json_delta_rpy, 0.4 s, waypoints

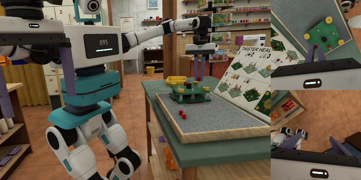R 330 -386 219, 0 0 -100, 0 -100 0, 128. L 476 302 132, 0 0 -100, -98 -21 0, 14. Base. Camera 707 -564 333, -56 78 -28, 82 57 -6

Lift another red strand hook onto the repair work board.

{"right": {"position": {"x": 0.1, "y": -0.1, "z": -0.2}}, "left": {"position": {"x": -7.2, "y": -73.4, "z": 25.0}, "rotation": {"roll": 0.1, "pitch": 0.2, "yaw": 0.0}, "grip": 0.00}}
